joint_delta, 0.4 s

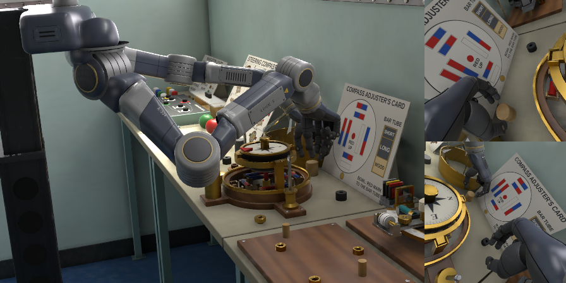R joints 49 59 -55 83 63 -80 -19, 573 -250 150, 0 -1 -100, 81 58 0, 21, tips 15 29 124, 23 65 126, 6 65 125, -10 40 66, -22 39 60. L joints 8 74 -82 43 81 -47 -12, 669 -10 63, 0 0 -100, -72 70 0, 41, tips 15 -18 124, 24 -75 126, 7 -75 125, -10 -40 66, -22 -39 60. Torso joints 614. Base. Camera -53 -1599 588, 25 93 -26, 96 -28 -6

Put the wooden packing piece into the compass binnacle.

R500500500500500500500499t500500500i500500500r500500500l500500500 L496494501494498505496501t500500500i500500500m500500500r500500500l501500499 B500500500
